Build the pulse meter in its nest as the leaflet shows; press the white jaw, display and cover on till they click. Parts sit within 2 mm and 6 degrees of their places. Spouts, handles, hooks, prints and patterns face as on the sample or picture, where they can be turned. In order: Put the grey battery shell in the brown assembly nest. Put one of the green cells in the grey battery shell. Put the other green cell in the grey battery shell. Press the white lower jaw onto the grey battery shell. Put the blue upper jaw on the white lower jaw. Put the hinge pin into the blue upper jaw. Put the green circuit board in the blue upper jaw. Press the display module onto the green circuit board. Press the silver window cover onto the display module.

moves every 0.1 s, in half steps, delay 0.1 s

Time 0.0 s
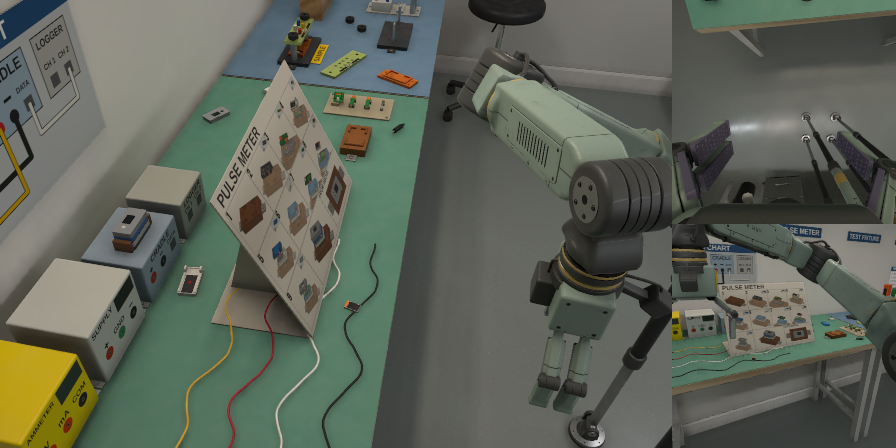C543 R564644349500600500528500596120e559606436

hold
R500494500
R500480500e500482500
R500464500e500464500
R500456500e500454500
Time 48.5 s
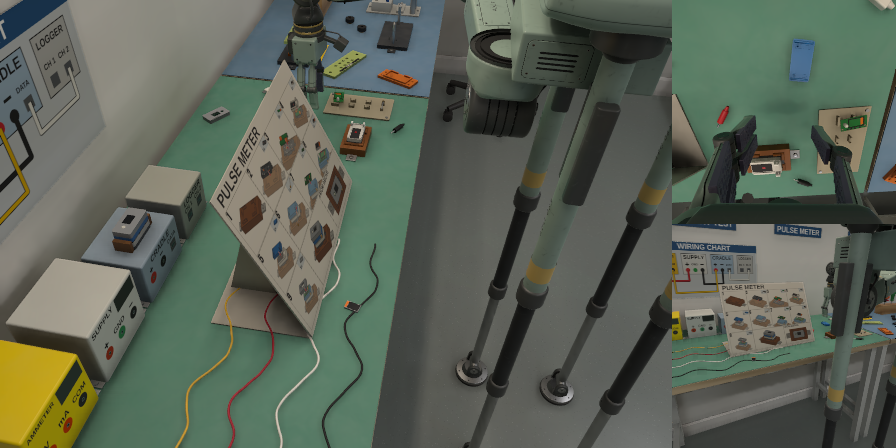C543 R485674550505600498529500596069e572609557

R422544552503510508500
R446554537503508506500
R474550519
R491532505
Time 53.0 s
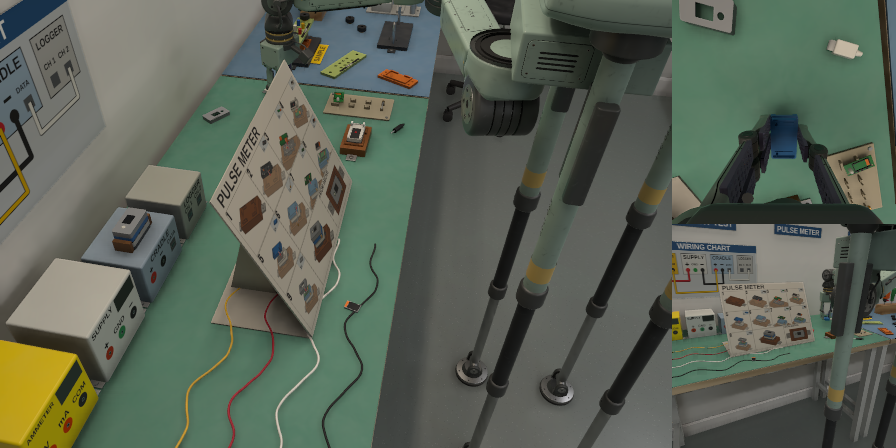C543 R469681561500600501558500582032e559616558

R521466487498600500500e519458492
R524470483498604498500
R528476480500602498500
R531482478500602500500e530480496
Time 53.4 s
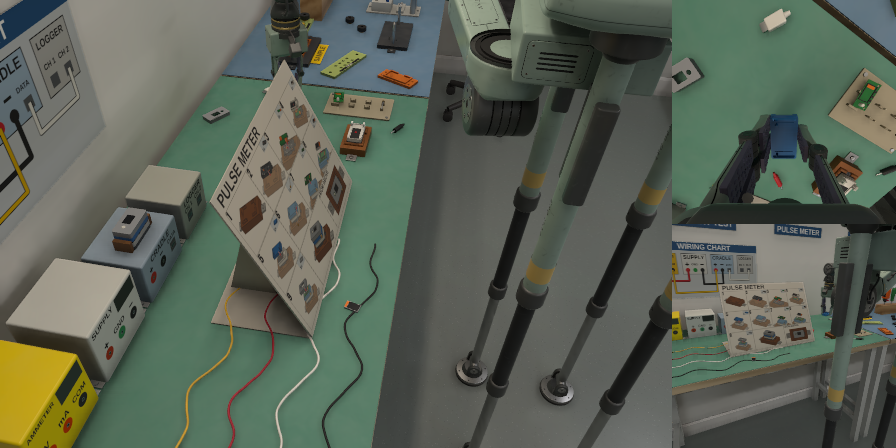C543 R473674558500600500597500524032e563606556

R533488478500600500500e534494500
R535492477498604500500e534496500
R533496476498604500500e532506502
R533498476498604500500e532496498
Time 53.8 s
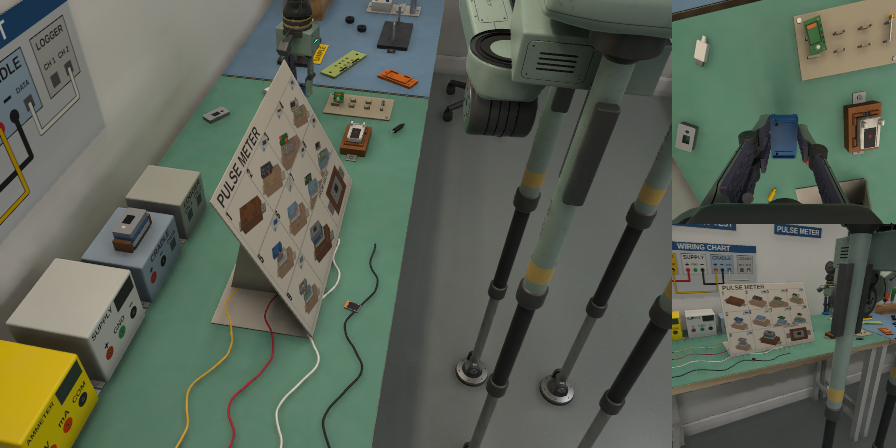C543 R480672553500600500589500454032e569603556

R535500475500602498500e532510502
R535498475500602498500e532504500
R535500475498602500500e532496496
R535500475500604500500e534502498
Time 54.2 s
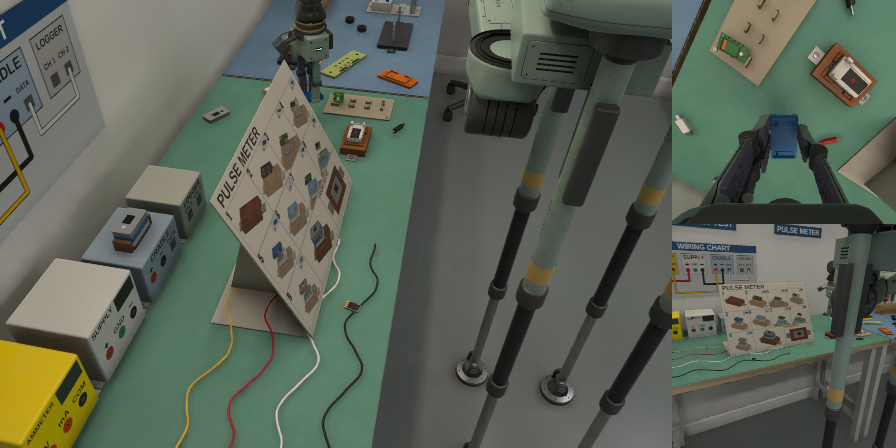C543 R487672548500600500535500406032e576604556

R535500475500604500500e534498496
R535502475498602498500e532502496
R535500475498602498500e532502496
R533500476500602500500e531494492
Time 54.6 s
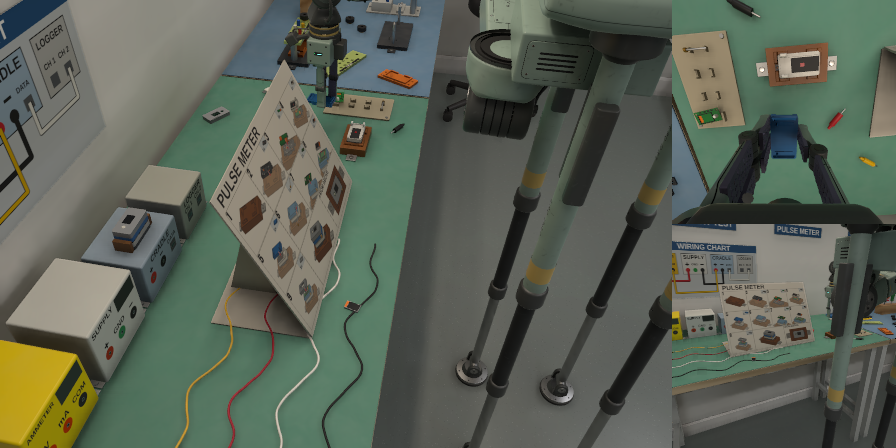C543 R495672543500600499464499407032e583603555

R535500475500604500500e530502494
R535500475500604500500e532502494
R533502476498602500500e531496492
R535504475498600498500e530504494
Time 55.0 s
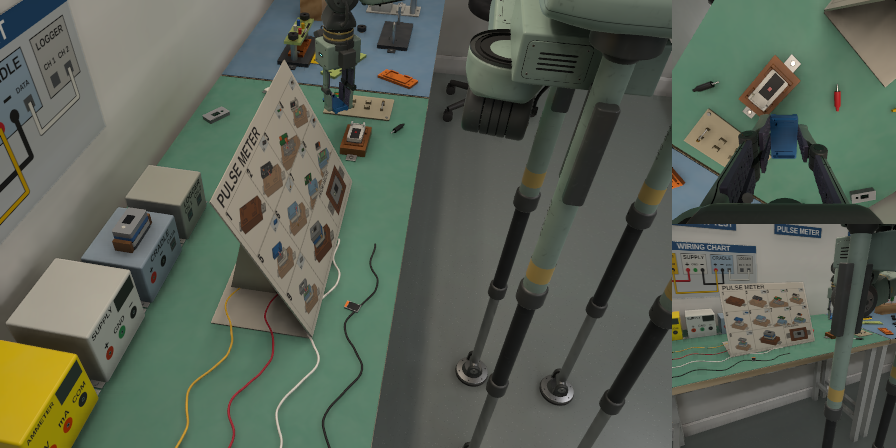C543 R502672538499600500410499455032e590604554

R541508471500596498500e535502492
R544514468500582500500
R535520475500550500500
R522524485498520498500
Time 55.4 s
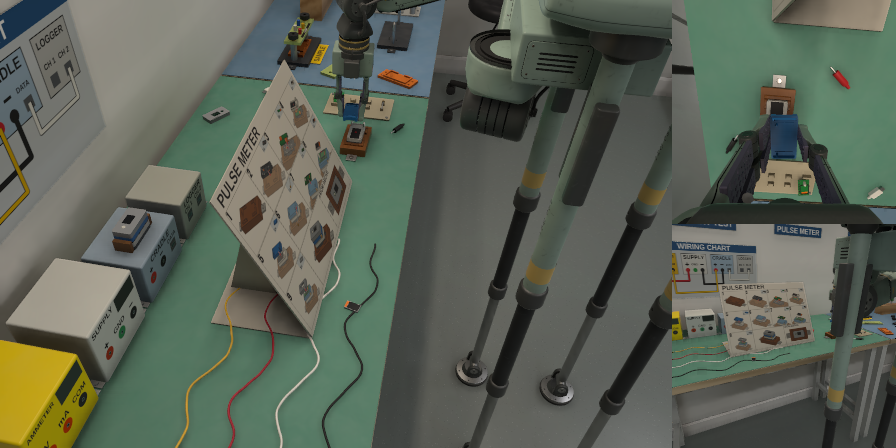C543 R510674532499600500401499516032e597603551

R509518495
R502506500500500500500
R500500500
hold
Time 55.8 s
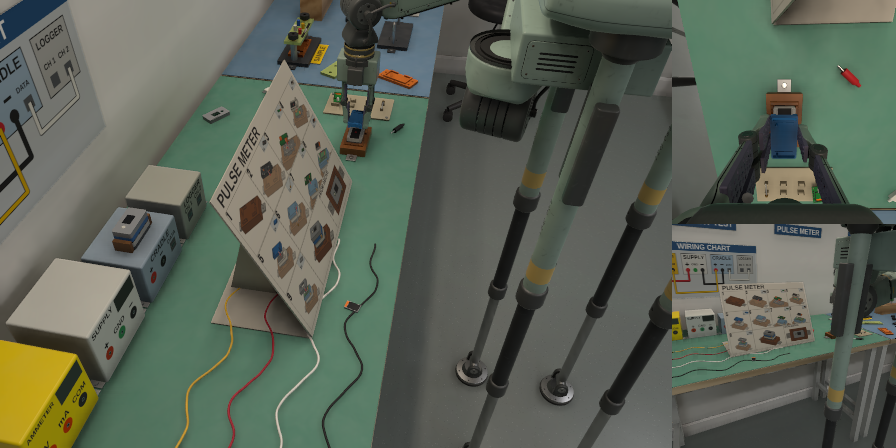C543 R512677531500600500402500520032e600603550

hold
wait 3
R500510500
R500520500
R500524500500498500500
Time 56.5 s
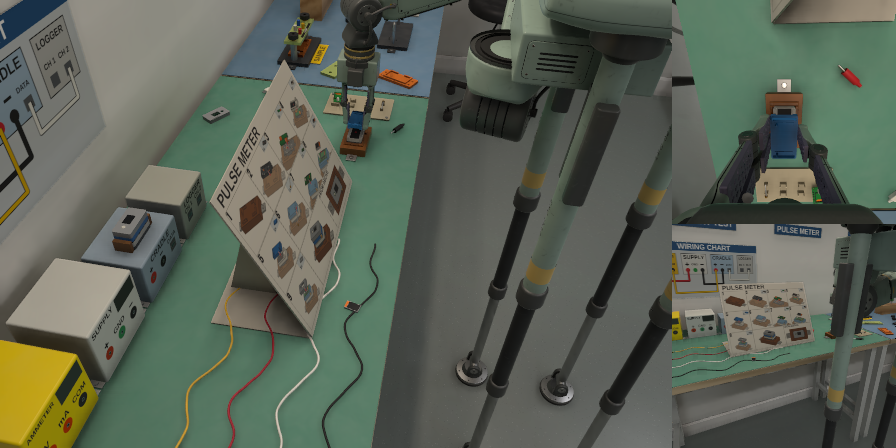C543 R512678530500600500402500520032e600603551

R500522500
R500520500
R500516500
hold
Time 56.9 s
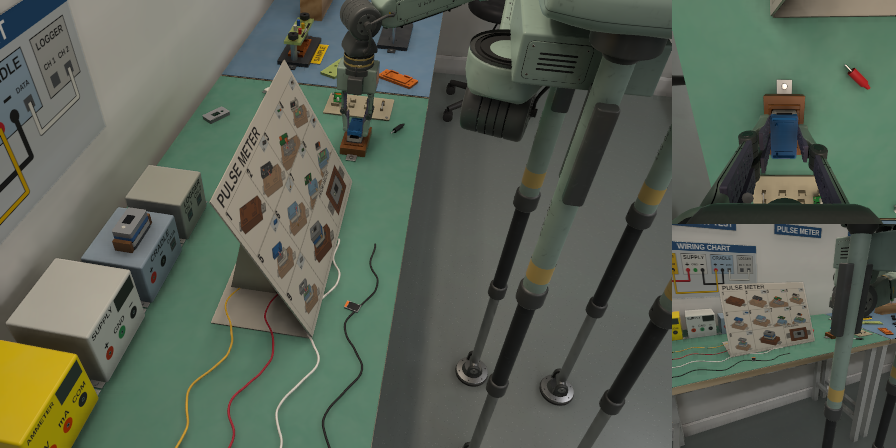C543 R512682530500600500402500519032e599605552

hold
hold
R500500500500500500510
R500500500500500500509
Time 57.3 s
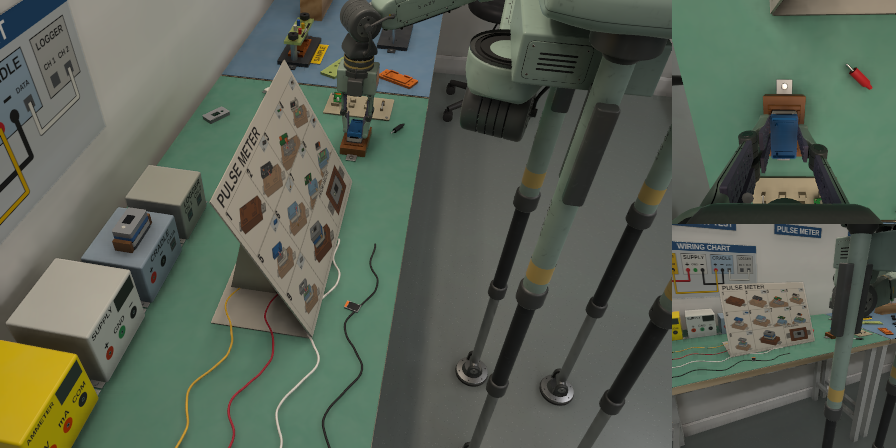C543 R512683531500600500402500519032e599606552

hold
hold
R500494500
R500482500
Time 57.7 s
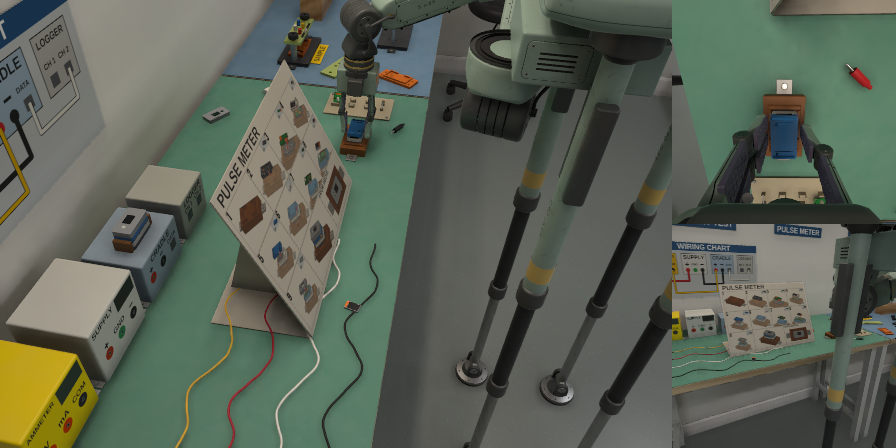C543 R512683531500600500402500519041e599606552

R506464513
R514450534
R526450561
R535468586500498500500
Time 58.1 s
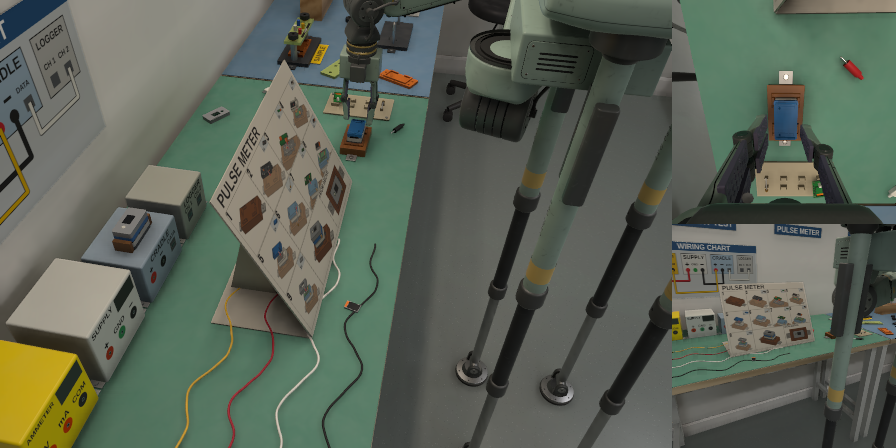C543 R514675535499600500402499519041e602603550

R541484602
R546496609500498498500
R546502609e533526492
R545510605502498500500
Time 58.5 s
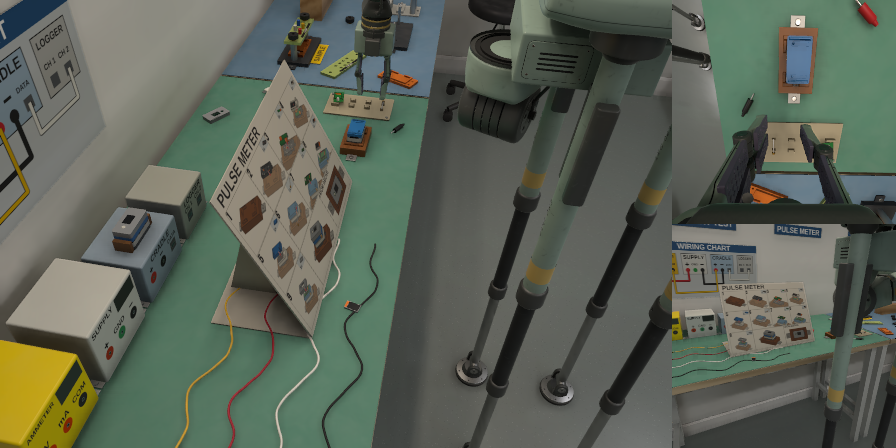C543 R523672556500600499402500518041e611605546

R540524596502498500500
R532542577
R518550548
R509546523
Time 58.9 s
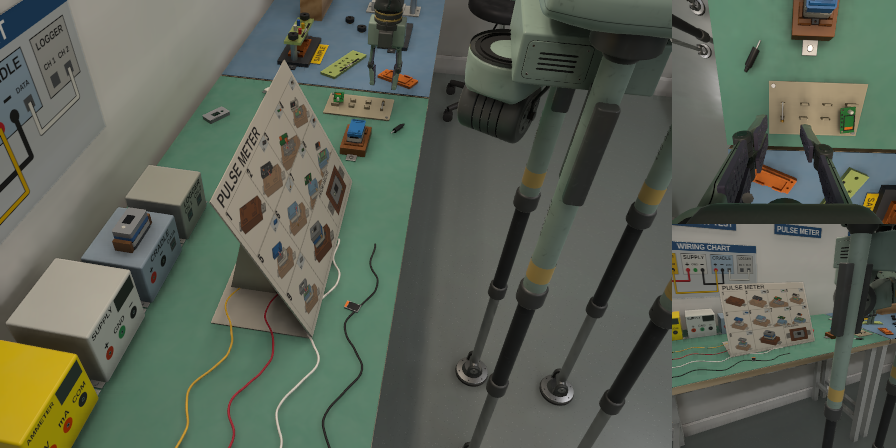C543 R530678574500600499401500517041e616611545

R501530506
hold
hold
hold
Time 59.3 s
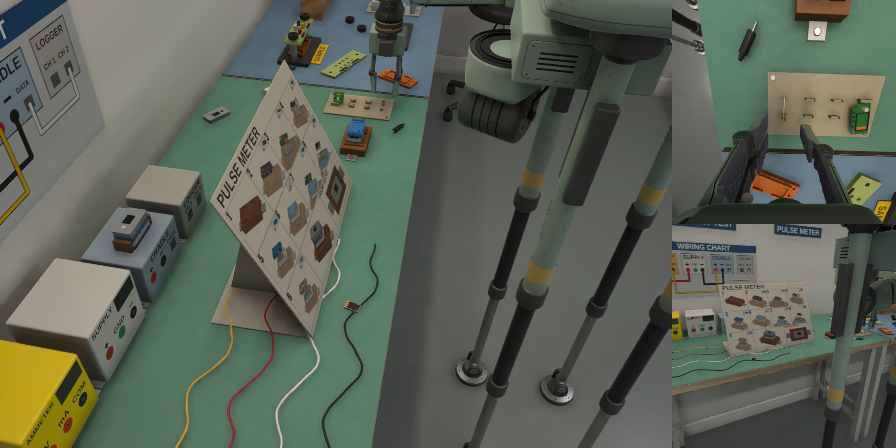C543 R531683576500600500401500517041e616614546

hold
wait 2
R502506500500500500473
R502514502
R502518502500502500500
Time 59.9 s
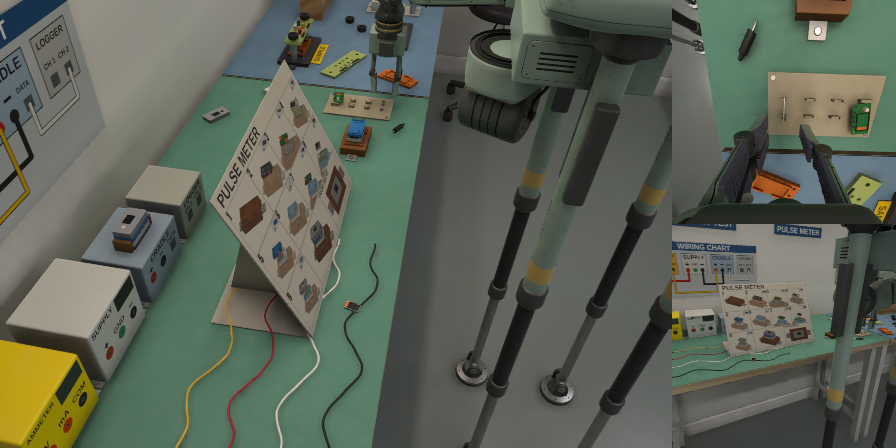C543 R531684575500600500401500517037e616614546

R500518502500504500500
R500518500
R500518500500502500500
R500518500
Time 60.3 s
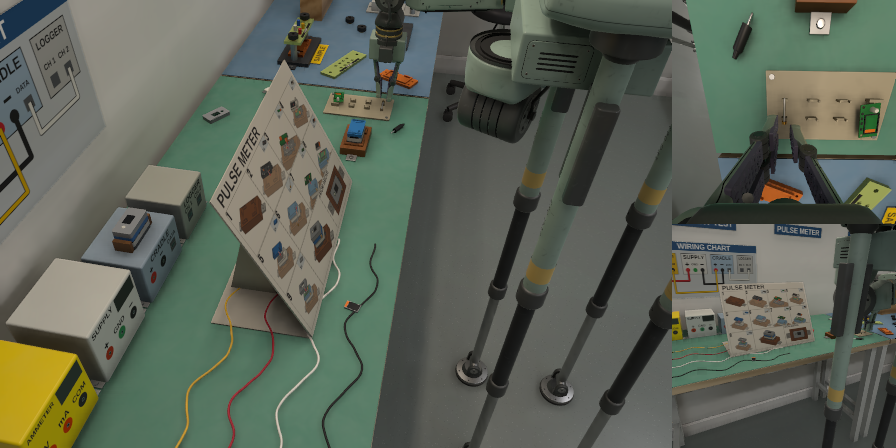C543 R531687576500600500402500519014e616616547

R500516500
R502510500
hold
R500500500
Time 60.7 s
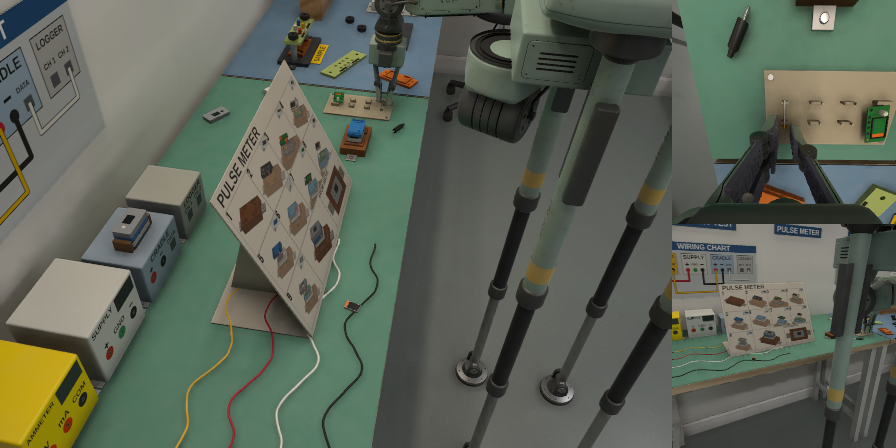C543 R531690576500600500402500519014e616617547

hold
R500500500500500500486
hold
hold
hold
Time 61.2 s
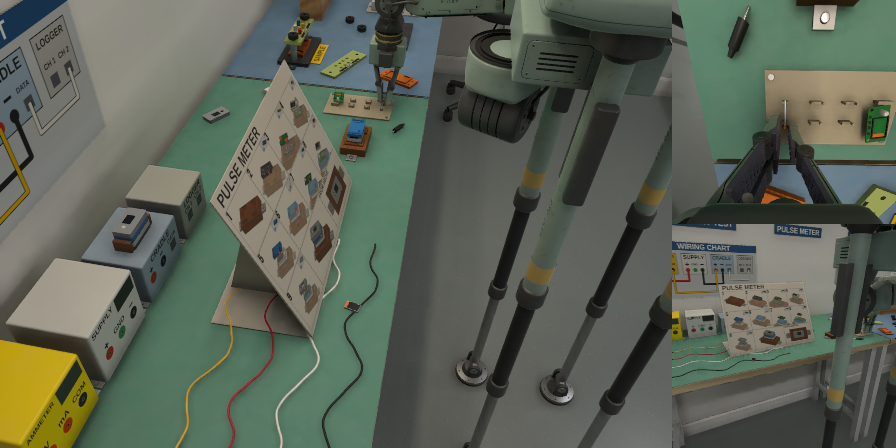C543 R531690576500600500402500519007e616617547

R500500500
hold
hold
hold
R500484500
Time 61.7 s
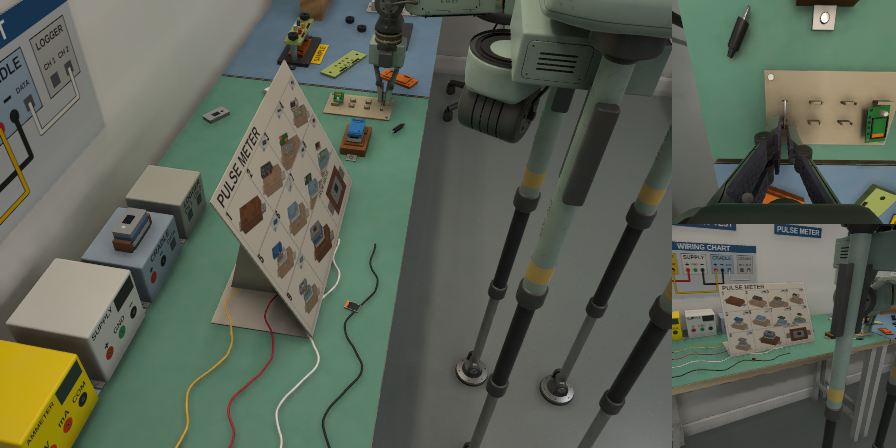C543 R531690576500600500402500519006e616617547

R500468498500496500500
R499448492500472500500
R500448486500442500500
R500456484500416500500
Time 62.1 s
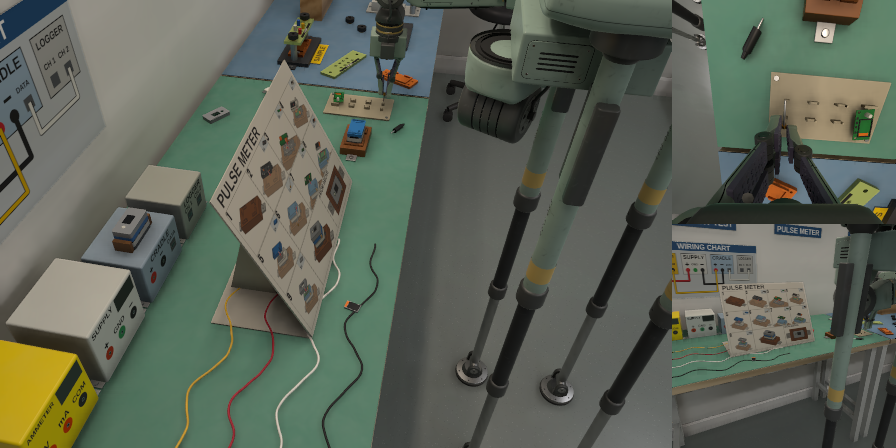C543 R531683575500600500400500506006e616614546

R499468480498404500500
R499478476498398500500
R499484474500396500500e508516499
R499486472500396500500e504520501
